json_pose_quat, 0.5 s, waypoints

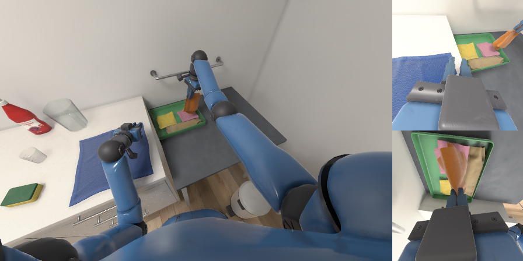R 752 -88 989, 4 24 -97, -87 -47 -16, 6. L 557 197 999, 88 -13 -47, -14 -99 0, 16. Base. Head -10 52. Camera 104 -13 1488, 60 -11 -79, -17 -98 0
{"right": {"position": [0.752, -0.088, 0.989], "rotation": [0.117, -0.856, 0.502, 0.043], "gripper": 0.006}, "left": {"position": [0.557, 0.197, 0.999], "rotation": [0.037, 0.854, -0.061, 0.515], "gripper": 0.016}, "base": [0.000, 0.000, 0.000], "head": [-0.176, 0.909]}

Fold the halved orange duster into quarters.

{"right": {"position": [0.779, -0.089, 0.986], "rotation": [0.196, -0.770, 0.607, 0.018], "gripper": 0.007}}
